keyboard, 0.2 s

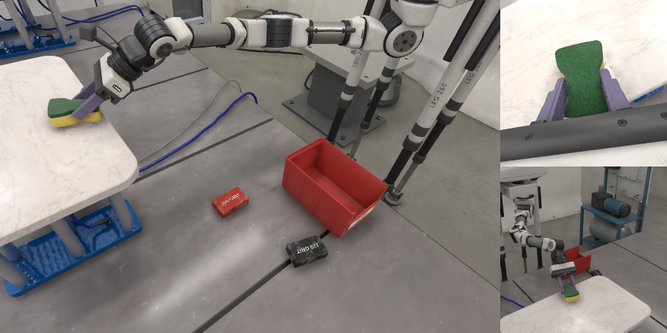R -345 393 534, -75 58 -31, -37 1 93, 45. Camera 688, 4 72 69, 100 -6 0

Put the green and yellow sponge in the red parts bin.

> d13 r16 s8 x3
